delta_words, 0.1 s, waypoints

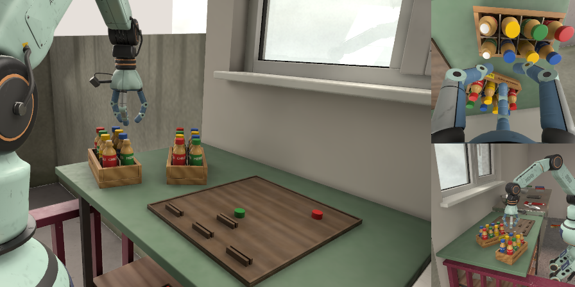R -255 196 969, 2 100 4, -3 -4 100, 39, tips 0 -27 146, 24 14 146, -24 14 147. Base. Camera 382, 1 26 97, 100 -6 0

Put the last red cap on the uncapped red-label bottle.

R right 109 up 1 near 48 tipright 1 open 1t500499500i501501500m500500500 B500500500
